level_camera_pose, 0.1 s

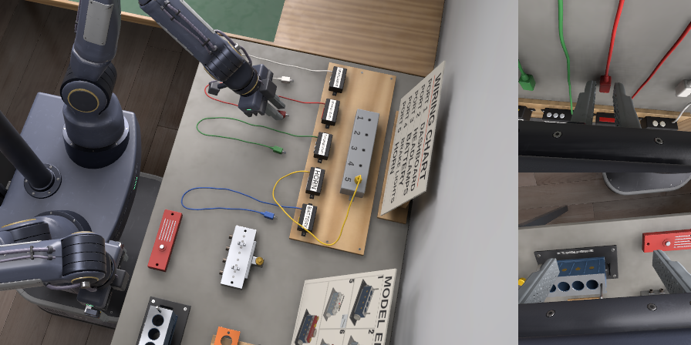R -281 1248 258, 0 100 0, 23 0 97, 110. L 49 1397 716, 56 82 -11, 20 0 98, 20. Base. Camera 1420, 0 93 37, 100 0 0
R430812315500600500523500597110 L512849429556582489520500598020 B500500500

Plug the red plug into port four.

L513850429
